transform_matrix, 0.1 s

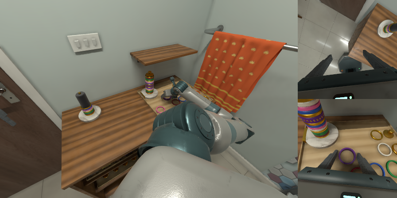R 224 -778 25, 39 -51 -77, -80 -60 0, 80. L 602 -27 305, 0 0 -100, 0 -100 0, 128. Base. Head -66 41. Camera 87 -80 604, 30 -69 -66, -92 -40 0
right matrix: 0.461 -0.797 0.390 0.224 -0.612 -0.604 -0.511 -0.778 0.643 -0.003 -0.766 0.025; gripper: 0.080
left matrix: 1.000 0.000 -0.002 0.602 0.000 -1.000 0.002 -0.027 -0.002 -0.002 -1.000 0.305; gripper: 0.128
base: 0.000 0.000 0.000
head: -1.160 0.718

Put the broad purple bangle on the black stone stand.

right matrix: 0.461 -0.797 0.390 0.224 -0.613 -0.604 -0.510 -0.778 0.642 -0.004 -0.767 0.024; gripper: 0.060
left matrix: 1.000 0.001 -0.003 0.602 0.001 -1.000 0.002 -0.027 -0.003 -0.002 -1.000 0.306
